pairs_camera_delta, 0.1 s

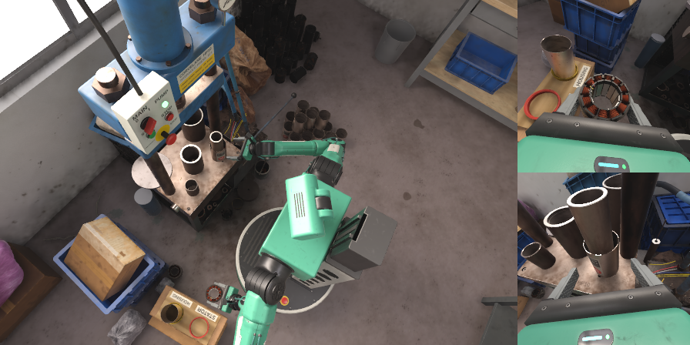R -135 -123 1654, -85 -4 53, 28 -88 38, 100. L -218 582 1544, -81 -6 58, 33 -87 37, 78. Base. Camera 2068, 7 -38 -92

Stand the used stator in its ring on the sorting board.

R: position x=-12 y=+0 z=+7 rotation rx=-0.1 ry=-0.1 rz=+0.0 | L: position x=-13 y=+29 z=-2 rotation rx=+0.0 ry=-0.2 rz=+0.1 grip=-10 | base forward=+0 left=+0 turn_left=+0.0
